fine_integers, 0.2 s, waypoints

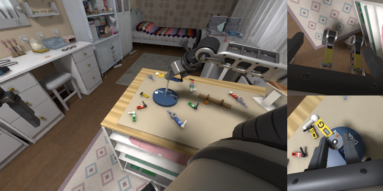R 419 -419 167, 65 -3 -76, -5 -100 0, 27. L 378 142 228, 0 0 -100, 0 -100 0, 110. Base. Head -34 41. Camera 109 -48 440, 62 -43 -66, -57 -82 0
41924,-41872,16673,29348,-680,10796,2697,37767,14177,22840,31409,10,7,11000,0,0,0,-6020,7215

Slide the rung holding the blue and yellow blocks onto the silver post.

41840,-41818,13572,29360,-673,10830,2099,37769,14175,22838,31410,11,6,11000,-31,1,0,-6000,7216
